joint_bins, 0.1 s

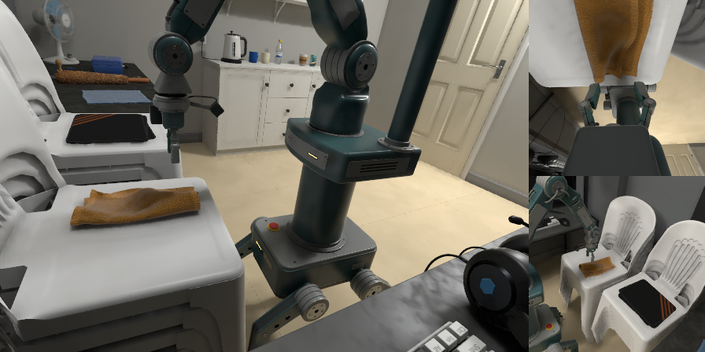R joints -6 34 115 2 31 5, 472 52 801, 0 1 -100, 0 -100 -1, 48. Base. Camera 546 653 1054, -40 -81 -44, -91 39 11

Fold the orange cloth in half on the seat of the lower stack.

128 127 129 128 127 128 185 128 128 128
